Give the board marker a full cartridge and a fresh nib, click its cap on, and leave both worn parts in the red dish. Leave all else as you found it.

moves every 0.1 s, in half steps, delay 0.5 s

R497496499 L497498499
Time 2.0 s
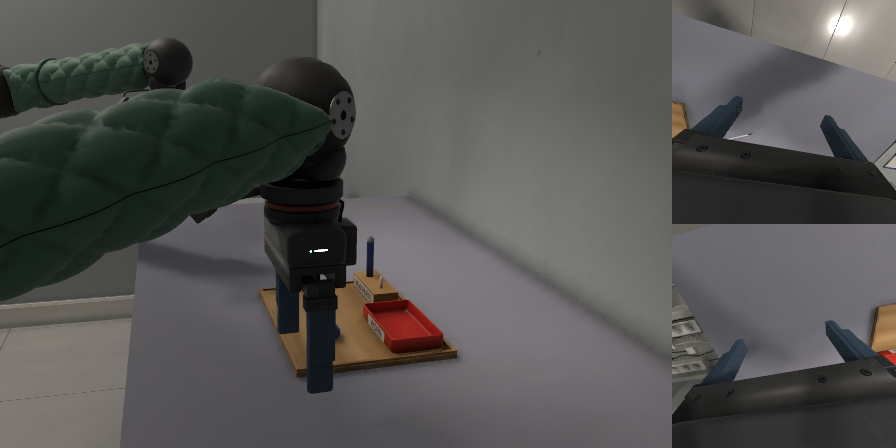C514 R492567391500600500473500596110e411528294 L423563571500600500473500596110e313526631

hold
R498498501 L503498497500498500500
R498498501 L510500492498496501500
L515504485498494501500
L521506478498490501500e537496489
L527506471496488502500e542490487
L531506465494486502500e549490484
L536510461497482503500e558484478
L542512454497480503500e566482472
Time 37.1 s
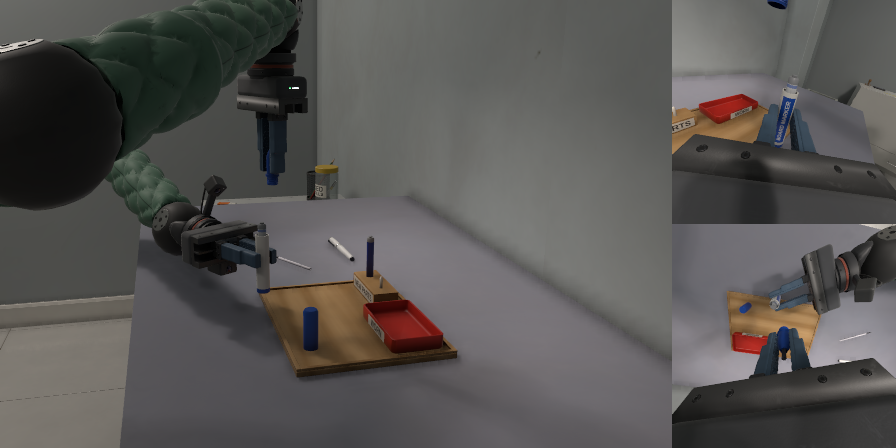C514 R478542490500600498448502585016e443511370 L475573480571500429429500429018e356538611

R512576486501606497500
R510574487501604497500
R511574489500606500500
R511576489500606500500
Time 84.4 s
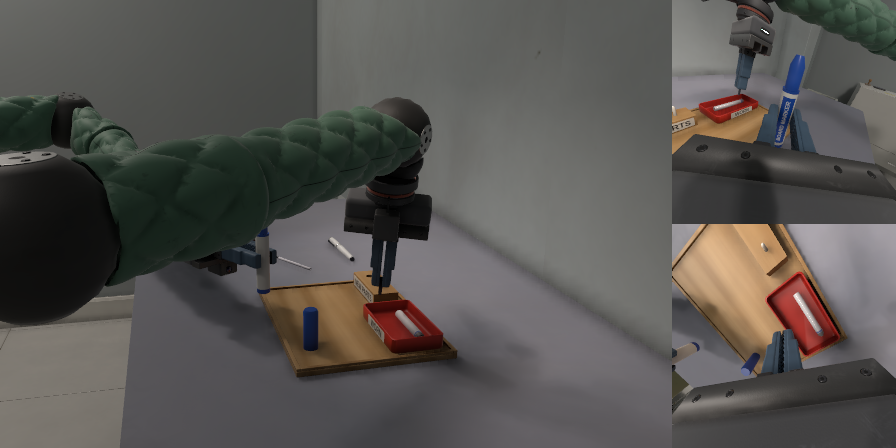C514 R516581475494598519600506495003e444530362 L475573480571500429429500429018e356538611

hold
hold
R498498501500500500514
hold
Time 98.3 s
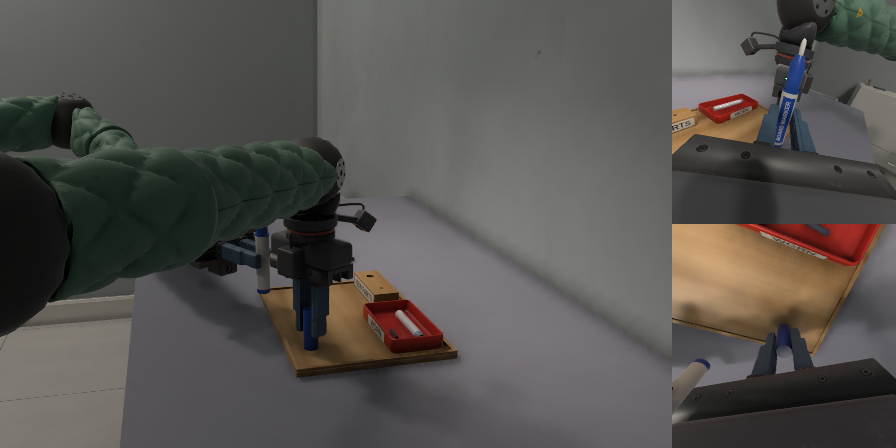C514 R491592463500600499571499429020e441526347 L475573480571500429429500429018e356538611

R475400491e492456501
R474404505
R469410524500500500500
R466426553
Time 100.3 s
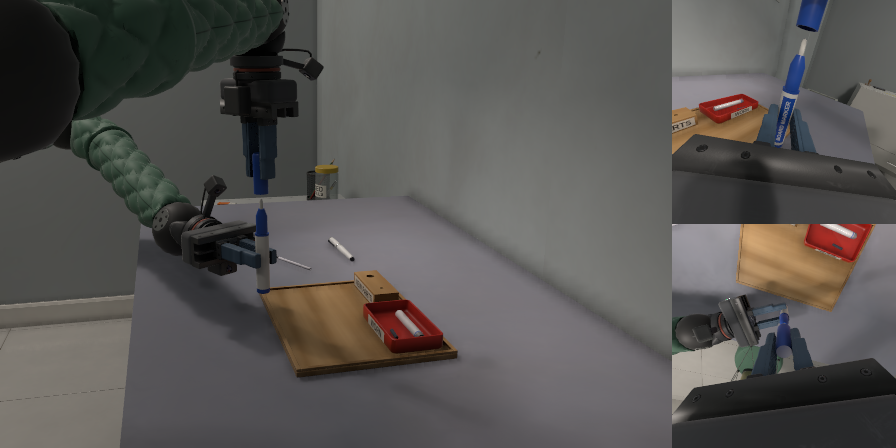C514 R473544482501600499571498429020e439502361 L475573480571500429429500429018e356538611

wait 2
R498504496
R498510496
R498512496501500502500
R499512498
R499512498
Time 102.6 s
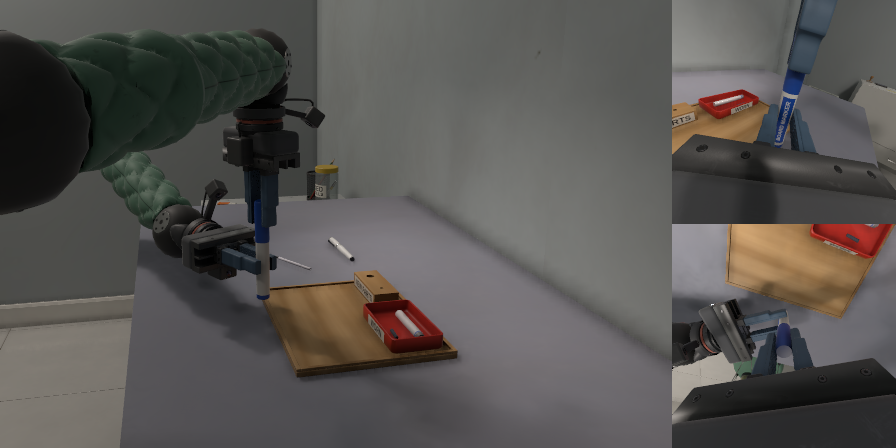C514 R473560481500600500571500429020e441509358 L475575480571502429429500429018e357537610

hold
hold
R497498497500500500530
hold
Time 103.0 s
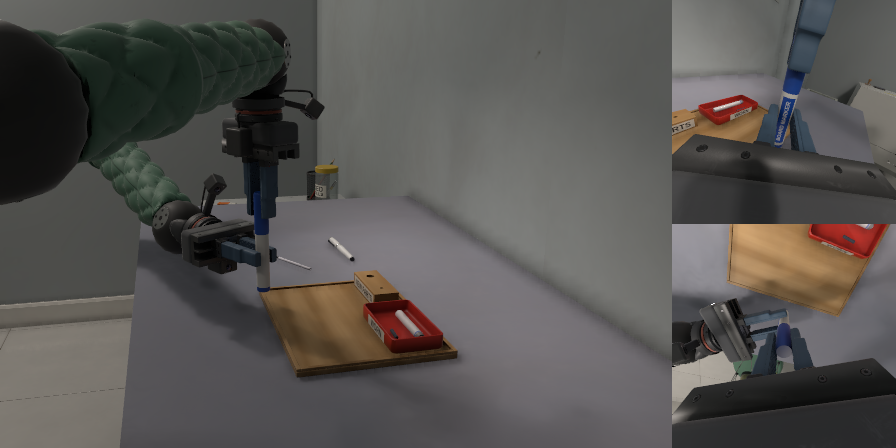C514 R473557481501600500571499429020e441508359 L475572479571500429429500429018e356537610

hold
R499496498
hold
hold
R497488499
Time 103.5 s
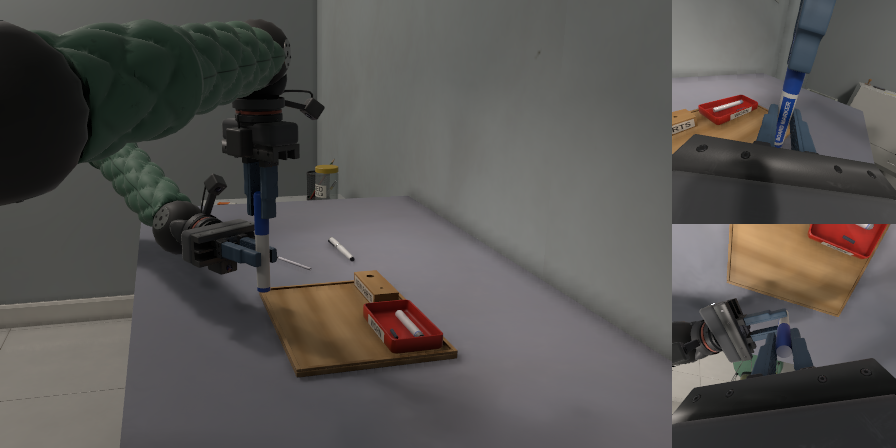C514 R473557481501600500571499429022e441508359 L475572479570500429429500430018e356537610

R497448499
R497410493
R494408466
R493428436e485476459 L499498498503500501500
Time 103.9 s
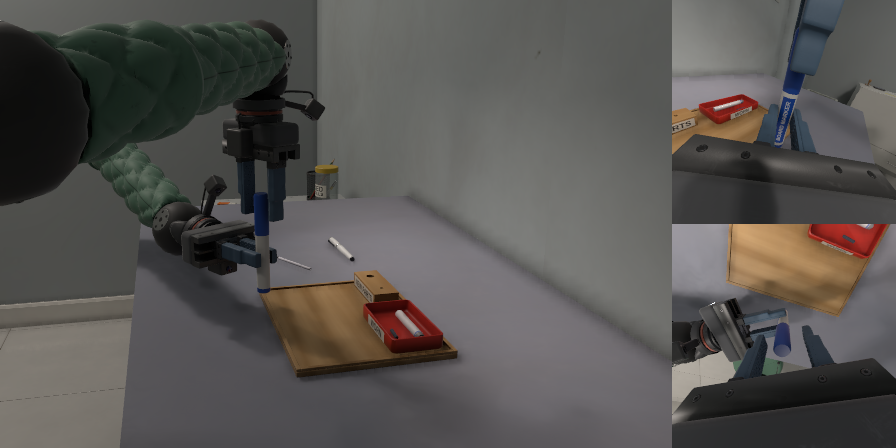C514 R473557481500600499571499429050e441508359 L475572480571500429429500429018e356538611

R492456414e483490438 L510504498519506509500e513478490
R489482407e483506429 L519510499535510520500e523424477
R489494402e481516423 L525510503544512527500
R490494400e476514423 L526512504549514529500
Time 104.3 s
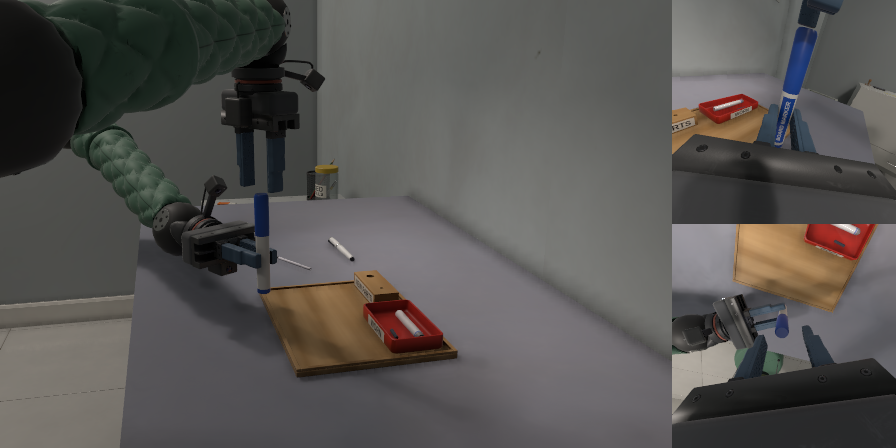C514 R473545480501600499571499429050e440504359 L475572480571500429429500429018e356538611

R489492396 L528512510551514528500
R487490391 L527514513552514530500
R489490411 L526512515553514532500
R492494456 L527512517554516531500
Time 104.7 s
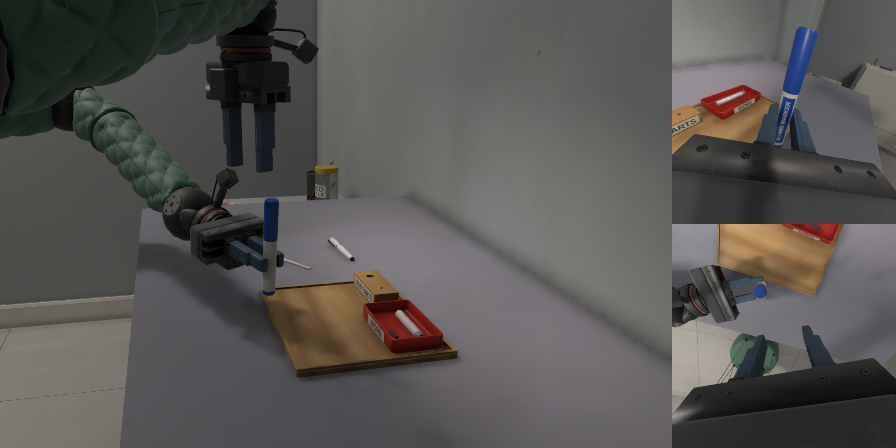C514 R471537462501600500571499429050e435500344 L478575480566518427426504433018e358528609

L526514520552516530500
L525514522552514530500
L521518519552514530500
L518520516554516531500
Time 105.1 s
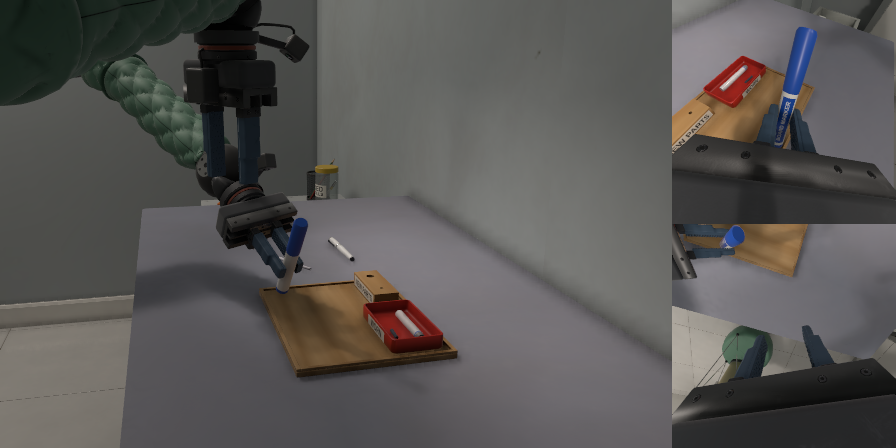C514 R469536439501600500571499429050e428502324 L484578482550558435417510445018e366500596

R497496499 L511528517554516530500
L504536516553516528500e569518391
L499542513542512523500e561548422
L497546508521506513500e543564467
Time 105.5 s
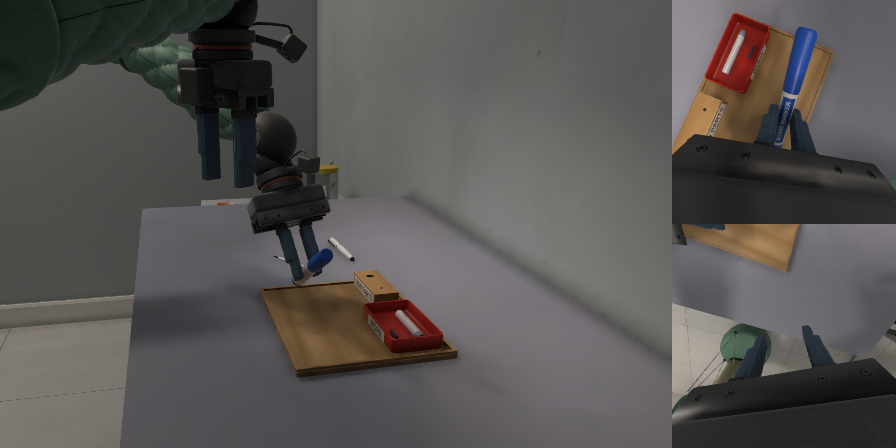C514 R469536436500600499571499429050e425503320 L491582487523590464408508461018e380486574

L497544503e525556492
L496528502
L497514499
L497506499
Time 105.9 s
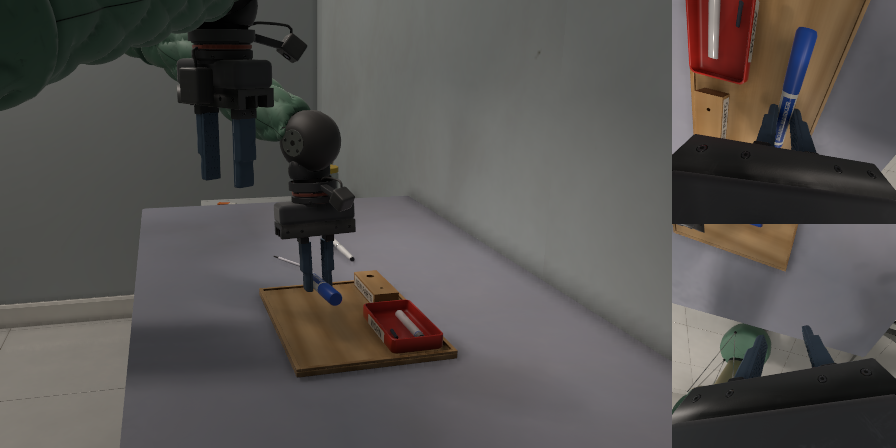C514 R469536436500600500571499429050e425503320 L493588490503600495404502472018e389484557

L497502499
hold
hold
hold
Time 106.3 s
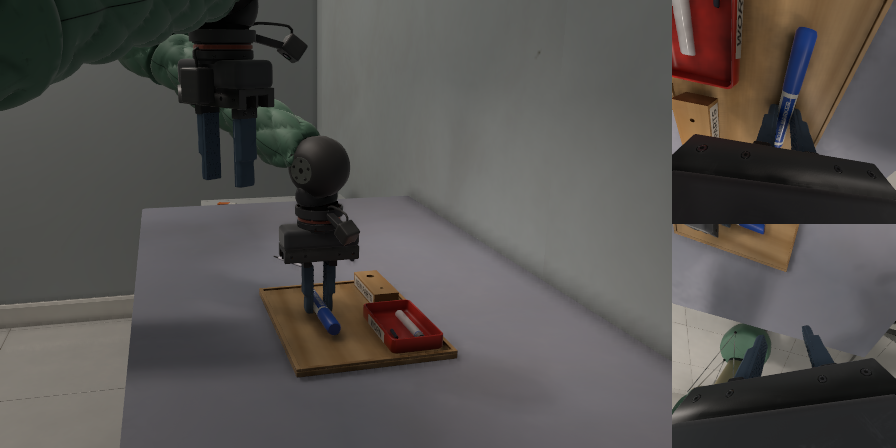C514 R469536436500600499571499429050e425503320 L493597491499600500404499473018e394491554

hold
hold
hold
R495496504 L498496505
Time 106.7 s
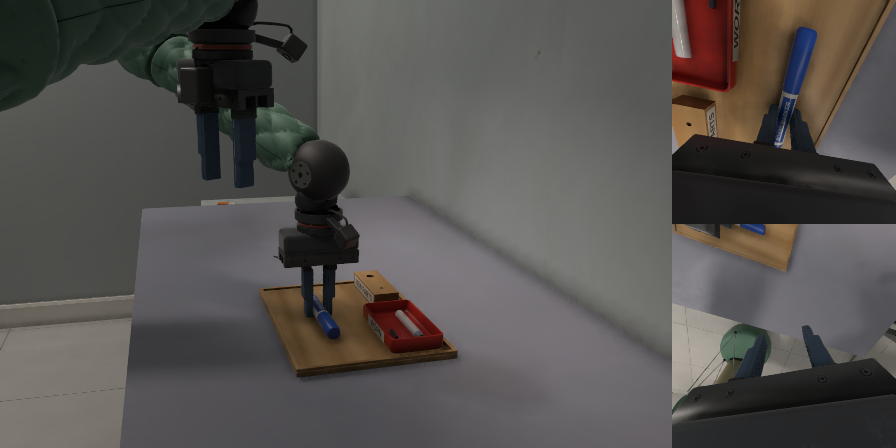C514 R469536436500600500571499429050e425503320 L493598490499600500404499474018e394492554

R496496506
hold
hold
L498498501500500500522
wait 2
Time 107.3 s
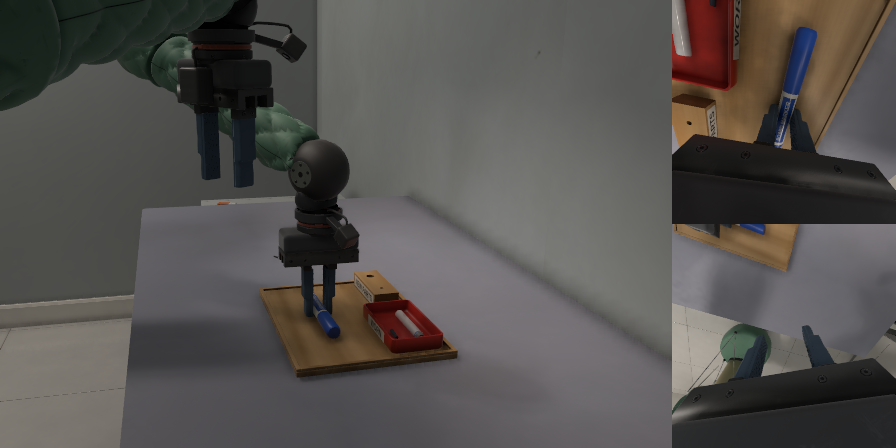C514 R469536436500600500571499429050e425503320 L493598491499600500404499473018e394492554

hold
hold
L496472502
L496434502
L498408501e492472492
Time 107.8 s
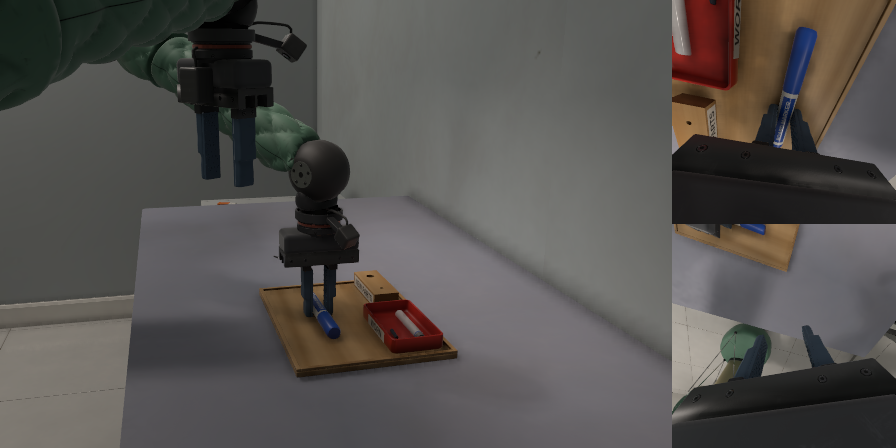C514 R469536436500600500571499429050e426503320 L493598491499600500404499474030e394492554

L498404501e493470488
L498406501e494476490
L499406503e492478492
L496428502500500500500
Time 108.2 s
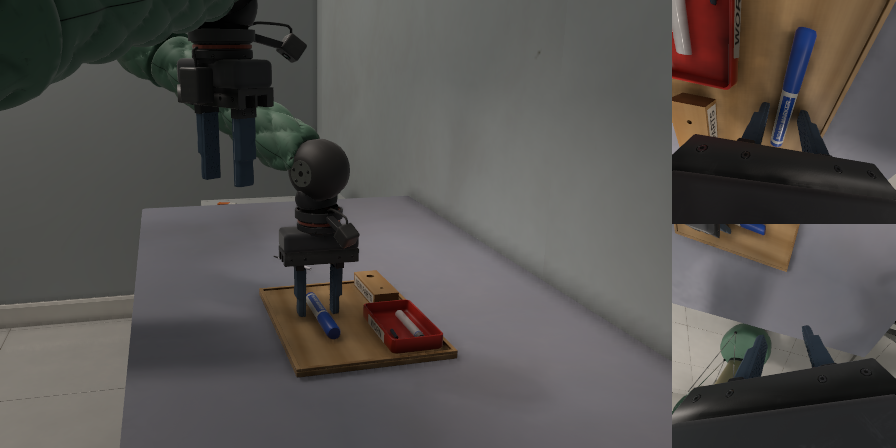C514 R469536436500600500571499429050e426503320 L493596491499600500404499474040e393491554

L496466502
L498494501
hold
hold
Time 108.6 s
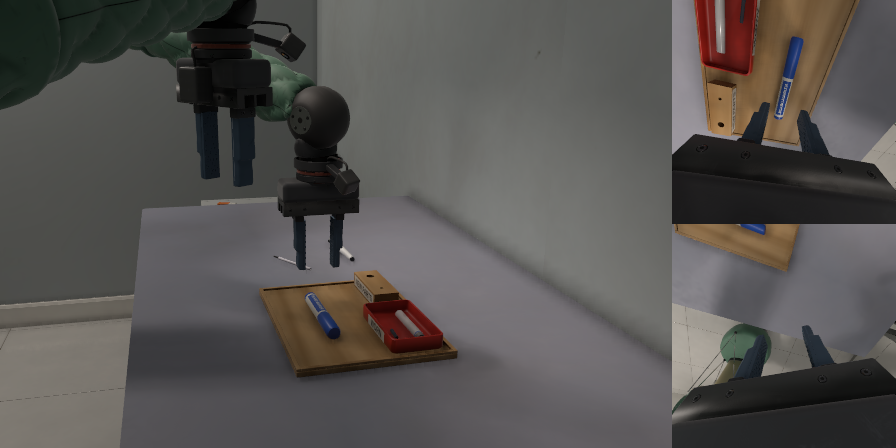C514 R469536436500600500571499429050e426503320 L493574491500600500404500473040e388479554

hold
hold
hold
hold
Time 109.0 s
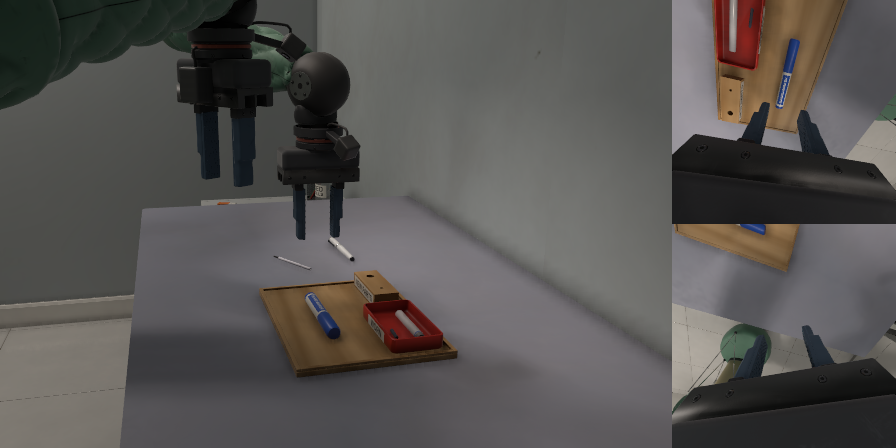C514 R469536436500600500571499429050e426503320 L493568491500600500404500474040e387478554

hold
hold
hold
hold
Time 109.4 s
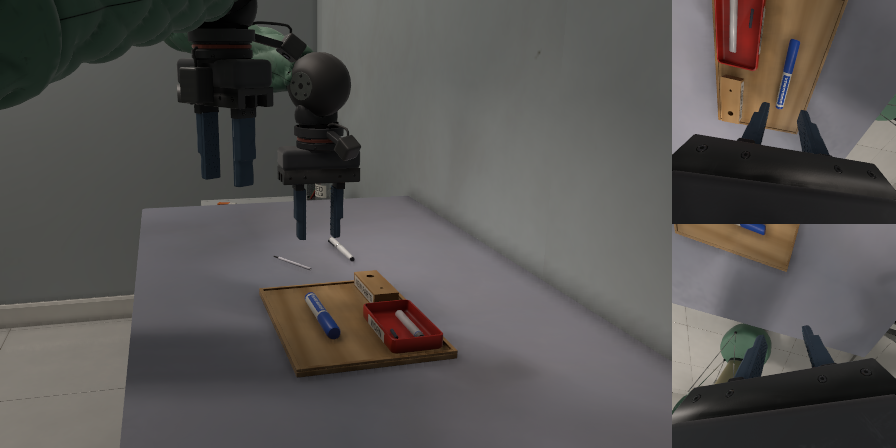C514 R469536436500600500571499429050e426503320 L493568491500600500404500474040e387478554

hold
hold
hold
hold
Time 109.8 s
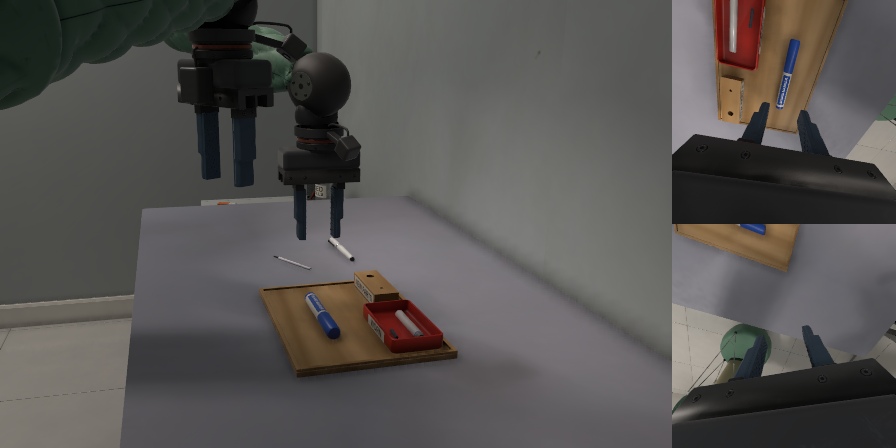C514 R469536436500600500571499429050e426503320 L493568491500600500404500474040e387478554

hold
hold
hold
hold
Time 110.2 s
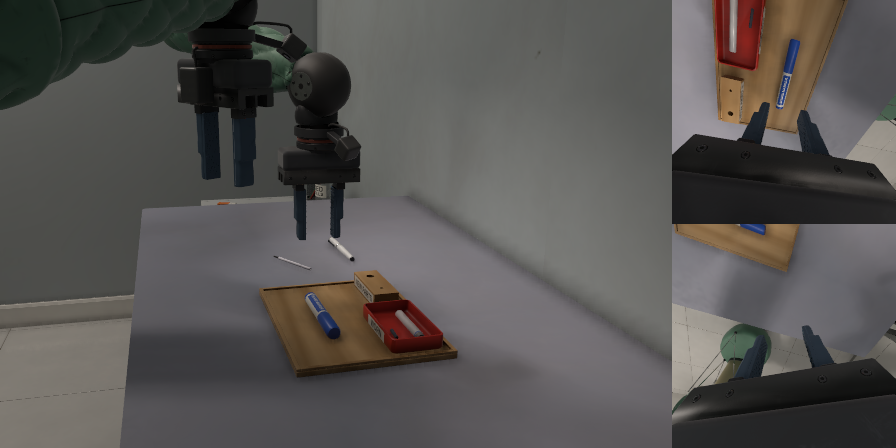C514 R469536436500600500571499429050e426503320 L493568491500600500404500474040e387478554

done
